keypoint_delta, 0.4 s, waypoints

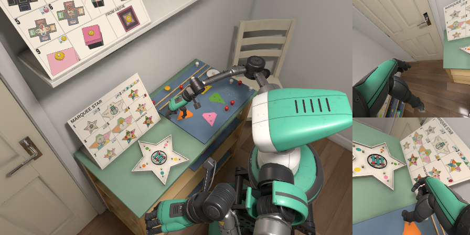R -4 1057 844, 1 100 -1, -99 1 -15, 38, tips 15 10 123, 15 82 121, 6 43 72, -10 41 64, -21 39 58. L -13 731 225, 0 100 0, 100 0 -7, 96, tips 15 12 123, 21 -106 124, 4 -106 125, -13 -107 122, -28 -104 102. Base. Camera 1158, 0 78 62, 100 0 0

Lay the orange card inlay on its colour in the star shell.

R543527578510499482499502518t498497497i500505499m500500502r500500502l500500502 L500500500500500500500500500 B500500500
